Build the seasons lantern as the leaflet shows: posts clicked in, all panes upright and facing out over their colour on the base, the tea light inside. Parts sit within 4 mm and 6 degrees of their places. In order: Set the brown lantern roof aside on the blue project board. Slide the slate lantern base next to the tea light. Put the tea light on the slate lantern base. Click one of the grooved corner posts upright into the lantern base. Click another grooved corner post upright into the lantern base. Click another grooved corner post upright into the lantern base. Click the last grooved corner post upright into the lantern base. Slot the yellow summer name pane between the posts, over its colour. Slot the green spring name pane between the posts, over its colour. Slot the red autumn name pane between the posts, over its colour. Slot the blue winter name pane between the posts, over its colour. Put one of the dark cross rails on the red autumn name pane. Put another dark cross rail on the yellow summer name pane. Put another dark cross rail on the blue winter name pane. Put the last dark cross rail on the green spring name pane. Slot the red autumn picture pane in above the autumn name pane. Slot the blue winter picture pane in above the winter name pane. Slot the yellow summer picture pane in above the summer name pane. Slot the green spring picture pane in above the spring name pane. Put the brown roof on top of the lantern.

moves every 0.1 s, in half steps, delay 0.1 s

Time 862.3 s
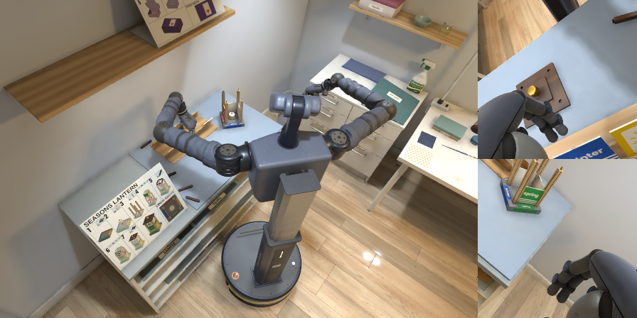C553 R612794578500600500416500554024t515527625i523567625m506566625r490540566l478539560e674734501 L436820536478596514419474552029t515475625i524432625m507432626r490459566l478461559e428748470

L493514487498512498500
hold
hold
hold
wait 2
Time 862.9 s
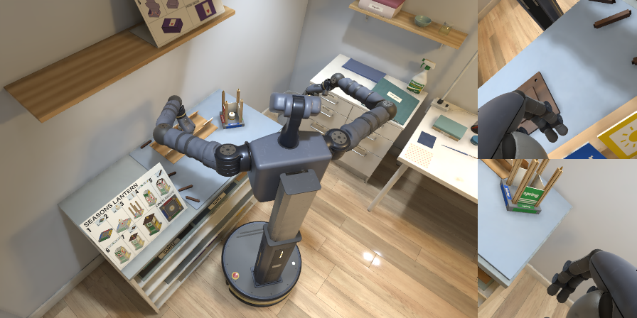C553 R612794578500600500416500554024t515527625i523567625m506566625r490540566l478539560e674734501 L435824533481597515425476561029t515475625i524432625m507432626r490459566l478461559e427749469

L500498502
hold
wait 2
L498510500t500493500i500505500m500506500
L496522502
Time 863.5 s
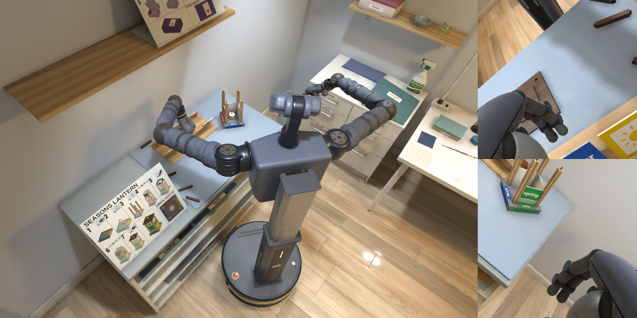C553 R612794578500600500416500554024t515527625i523567625m506566625r490540566l478539560e674734501 L435824533481597515425476561028t515475625i524432625m507432626r490459566l478461559e428749470

L492536505500502502500t500494500i500505500m500506500
L491540509t500494500i500505500m500506500
L485526513t500495500i500505500m500506500
L481508516t500494500i500506500m500506500
